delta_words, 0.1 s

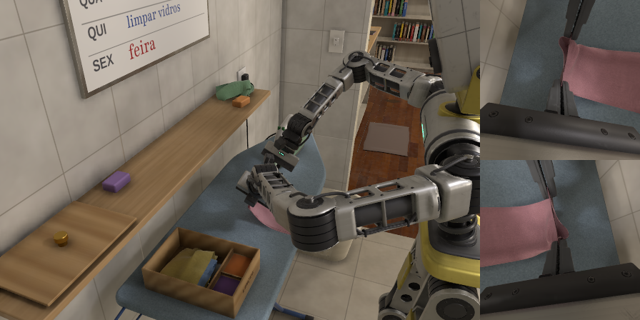R 64 689 1052, -53 79 -30, -84 -42 35, 2. L 24 689 958, -14 78 62, 84 42 -35, 2. Base. Camera 1653, -1 50 87, 100 2 0

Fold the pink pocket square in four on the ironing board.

R right 3 down 1 near 1 open 1 L right 2 down 1 near 2 tipaway 0 open 1
